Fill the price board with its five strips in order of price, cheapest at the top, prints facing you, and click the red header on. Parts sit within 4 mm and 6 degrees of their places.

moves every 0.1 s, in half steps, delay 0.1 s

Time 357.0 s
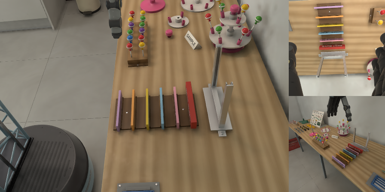C548 R474591407500600500512500599152t500408676i530590678m500590678r470590678e385449401

hold
R489518498500504500500t500503500i500497500m500497500r500497500
R477546494500510500500t500507500i500493500m500493500r500493500
R461576489500516500500t500510500i500490500m500490500r500490500
R453594487500520500500t500510500i500490500m500490500r500490500
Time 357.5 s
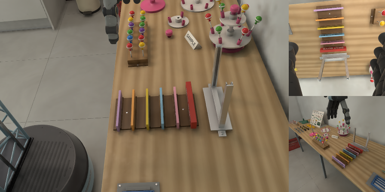C548 R470599406500600500518501598145t500414677i530583679m500583679r470583679e387451400

R446604486500520500500t500509499i500490499m500490499r500490499
R445604488500522500500t500508499i500489499m500489499r500489499
R444604486500522500500t500507500i500489500m500489500r500489500
R444604486500522498500t500506500i500490500m500490500r500490500
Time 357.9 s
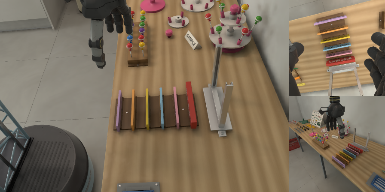C548 R461618403499600500531500595124t500423676i530571678m500571678r470571678e392454400

R446602486500520498500t500507500i500489500m500489500r500489500
R447600488500520500500t500508500i500489500m500489500r500489500
R455584488500518500500t500509499i500488500m500488500r500488500
R466564492500514500500t500509499i500488500m500488500r500488500
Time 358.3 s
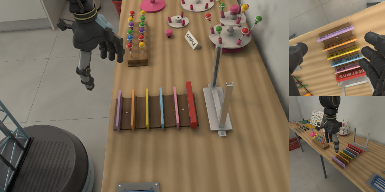C548 R450638401499600500544500590104t500431676i530558678m500558678r470558678e403462400

R481536495t500509500i500488500m500488500r500488500
R491516498t500510500i500495500m500495500r500495500
Rt500510500i500495500m500495500r500495500
R498500500500500500500t500511500i500496500m500496500r500496500
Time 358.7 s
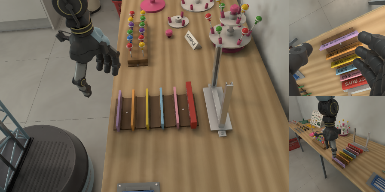C548 R446645400500600500548500588081t500443676i530547678m500547678r470547678e408467400

R500498500t500510500
Rt500501500i500499500m500499500r500499500
Rt500512499i500492499m500492499r500492499
Rt500502500i500499500m500499500r500499500
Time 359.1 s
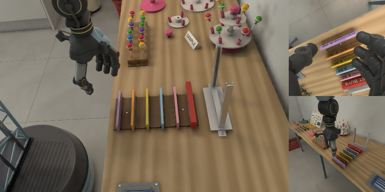C548 R446645400500600500548500588071t500449676i530544678m500544678r470544678e408467400

Rt500505500
hold
Rt500501500
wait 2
R512506500500512498500t500502500i500498500m500498500r500498500
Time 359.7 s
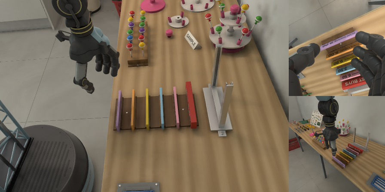C548 R447645400500600500548500588064t500455676i530543678m500543678r470543678e408467400

R526512499502524498500t500506500i500494500m500494500r500494500
R539516501502532498500t500509500i500491500m500491500r500491500
R543518500502536498500t500511500i500489500m500489500r500489500
R543520502501540496500t500512500i500488500m500488500r500488500
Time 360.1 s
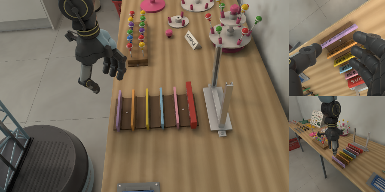C548 R452647400501600501562499578053t500460676i530536678m500536678r470536678e411469400

R543522502501540496500t500512500i500488500m500488500r500488500
R545520500503540495500t500512500i500488500m500488500r500488500
R545520502504540497500t500512500i500494500m500494500r500494500
R545520500502540498500t500510497i500495499m500495499r500495499
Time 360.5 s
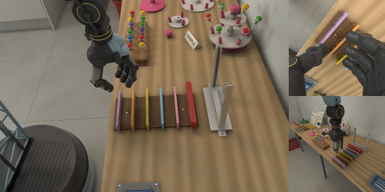C548 R461652400504600501582496558026t500473676i530523678m500523678r470523678e416474402

R545520502501540496500t500501500i500499500m500499500r500499500
R545520502501540496500t500501500i500496500m500496500r500496500
R543520500501540496500t500507498i500496499m500496499r500496499
R545520500501538496500t500523491i500488496m500488496r500488496
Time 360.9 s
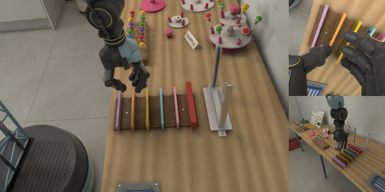C548 R470656400506600501594494533017t500479675i530519678m500519678r470519678e421479405

R545522502501538496500t500501501i500499500m500499500r500499500
R543530502501538496500t500505498i500496499m500496499r500496499
R539540501502536498500t500489504i500505502m500505502r500505502
R525548501502524498500t500492503
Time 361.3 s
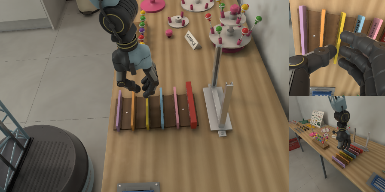C548 R480662400508600500600492503003t500487673i530514677m500514677r470514677e428488411

R512546500t500493503
R502528500500502498500
hold
hold
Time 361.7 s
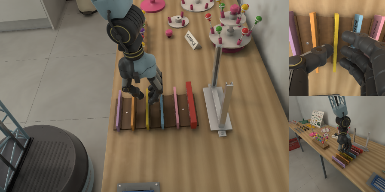C548 R482669400509600500600491498013t500481676i530517678m500517678r470517678e431493411

hold
R500500498
hold
hold
hold
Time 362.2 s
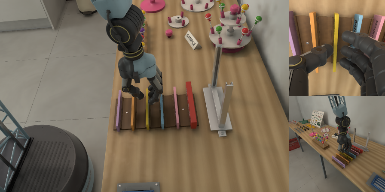C548 R482668400509600500600491499013t500481676i530517678m500518678r470517678e431493411

hold
R500514498
R502526498
R502536498
R502534498
R500534498
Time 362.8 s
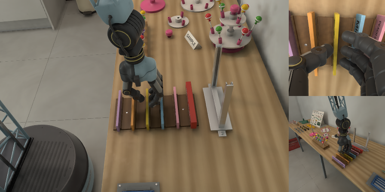C548 R482673400509600500600491499013t500481676i530517678m500518678r470517678e433497410

R498534500
R498522502
hold
R500500500
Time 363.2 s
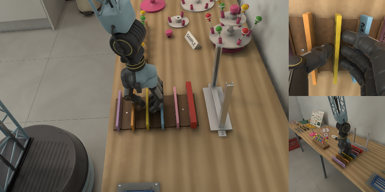C548 R482679400509600500600491499013t500481676i530517678m500518678r470517678e436502409

hold
hold
hold
Rt500501500i500499500m500499500r500499500
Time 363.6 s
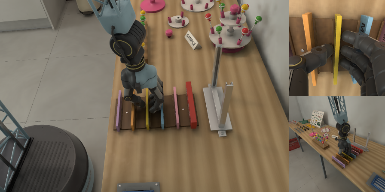C548 R482679400509600500600491499013t500481676i530517678m500518678r470517678e436502409

Rt500505500i500496500m500496500r500496500
hold
Rt500505500i500496500m500496500r500496500
Rt500505500i500496500m500496500r500496500
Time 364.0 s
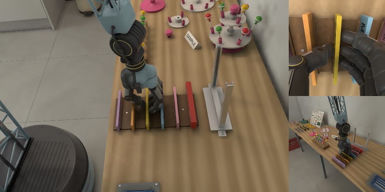C548 R482679400509600500600491499008t500484676i530515678m500515678r470515678e436502409

Rt500499500i500496500m500496500r500499500
Rt500508497i500497499m500497499r500497499
Rt500523488i500489495m500489495r500489495
Rt500537477i500482491m500482491r500481491
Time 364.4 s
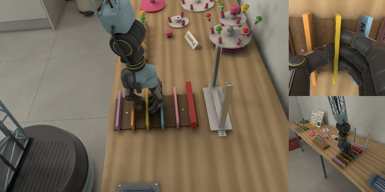C548 R482679400509600500600491499004t500485676i530512678m500513678r470513678e436502409

Rt500539474i500479490m500479490r500478490
R500494500i500479490m500479490r500478490
R500468500
R500438500
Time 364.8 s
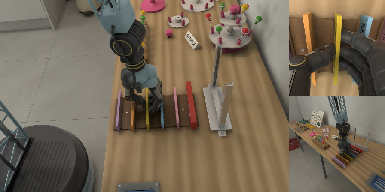C548 R482679400509600500600491499001t500488675i530512677m500512677r470512677e435502409

R508410500e463432519
R520400500e460432526
R547404499t500536477i500478489m500477489r500477489e467446529
R567414498e479468526
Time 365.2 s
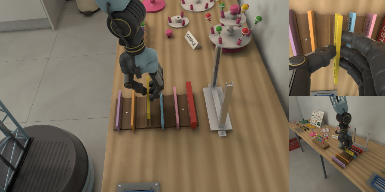C548 R484661400509600500600491499001t500489674i530513678m500513678r470513678e429490412

R583422498
R587426500
R587428500
R585428498
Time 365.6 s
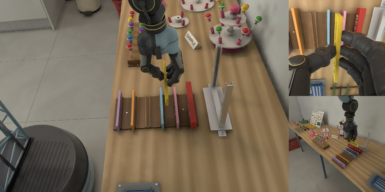C548 R501645400509600500600491499001t500489674i530512678m500513678r470513678e426485416

R587428496
R587428498
R587430500
R587432500502500500500
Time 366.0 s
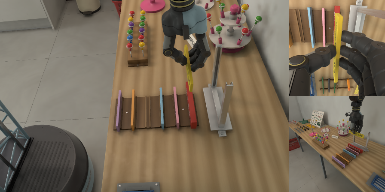C548 R518631399508600500600492498001t500489674i530512678m500513678r470513678e426486418

R593448497504500499500
R593470495508500499500
R578494495508500499500t500535478r500476488
R557504497508500499500
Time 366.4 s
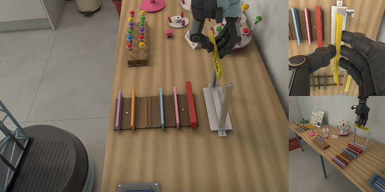C548 R536621399508600503600492498001t500489674i530512678m500513678r470513678e431493416

R529506501
hold
hold
hold
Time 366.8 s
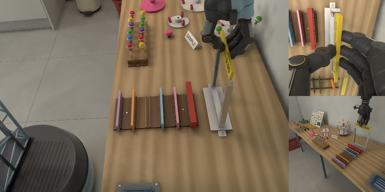C548 R542622399508599506600492498001t500489674i530512678m500513678r470513678e435500413

R498510500495502495500
R498520500490504492500
R496524503
R498522502
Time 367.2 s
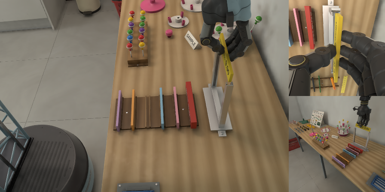C548 R542625399512599502599488497001t500489674i530512678m500513678r470513678e434499415

R499520496t500534479i500477488m500476488
R499520494498500498500
R500520500496500499500
R498530502494500499500
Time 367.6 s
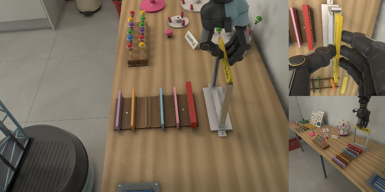C548 R542629398513599500599487497001t500489674i530512678m500513678r470513678e435501416

R500550502494500499500e512528522
R498572502495500497500e519538517
R498588500497500494500e520542506
R498598498500500490500e520542496
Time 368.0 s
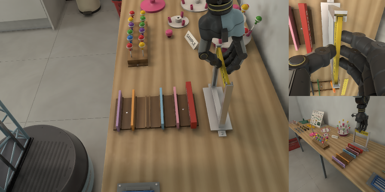C548 R542640399514599497599486497001t500489674i530512678m500513678r470513678e437506419

R498600498500500490500
R498600498
R500598500
R500590500
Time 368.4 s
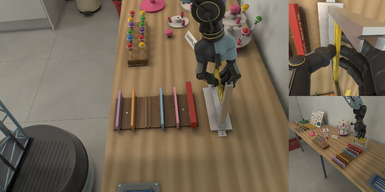C548 R541660399518598497598482498001t500489674i530512678m500513678r470513678e441516418

R500566500
R500542498t500534480r500475487
R500518498
hold
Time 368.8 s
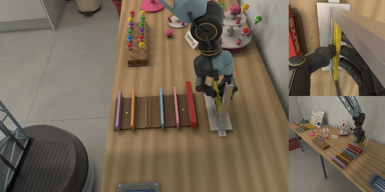C548 R541672399518598497598482498001t500489674i530512678m500513678r470513678e445526418

hold
R502502500t500526486i500482491m500482491r500481491
Rt500509496i500494497m500493497r500493497
Rt500499500i500501500m500501500r500501500
R500502500
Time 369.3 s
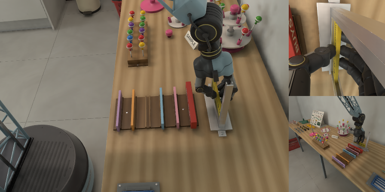C548 R541673399518598496598481498002t500488674i530513678m500513678r470514678e445527418

hold
R500496498t500499500i500501500m500500499r500500499
R498472498504500499500t500498500i500502500m500502500r500502500
R489446498506498499500t500498500
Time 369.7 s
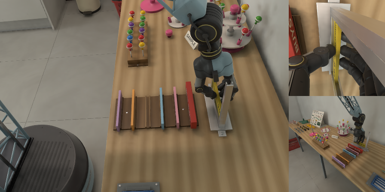C548 R541673399519598497598481498006t500486674i530515678m500515678r470515678e445527417

R455444498m500502500r500502500
R416468500t500499500i500501500r500501500
R391492504501500504500t500497501
R387502503t500497501i500501500
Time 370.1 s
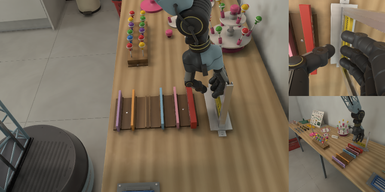C548 R530664399520598499598480498009t500484674i530516678m500517678r470517678e441513414

R386506501501500506500t500497501
R385510504501500506500
R384510502501500506500
R385510504499500506500
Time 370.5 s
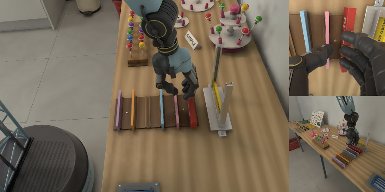C548 R507665399517599500598483498012t500482675i530517678m500517678r470517678e435501412

R387508503499500506500
R387510503500500508500
R386510499
R386510501501500506500
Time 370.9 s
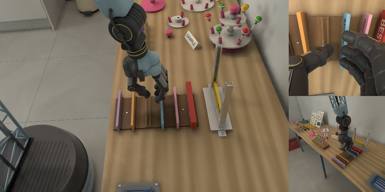C548 R484667400514599499599486498012t500481675i530517678m500517678r470517678e431493410

R389510503501500506500
R397510503501500506500
R419506501501500506500
R441504499
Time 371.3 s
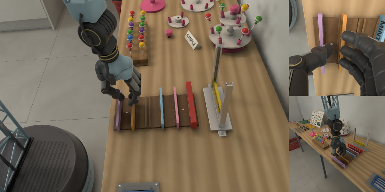C548 R461669401511599500599489498012t500481675i530517678m500517678r470517678e427488404

R469502500
R488502502
hold
hold
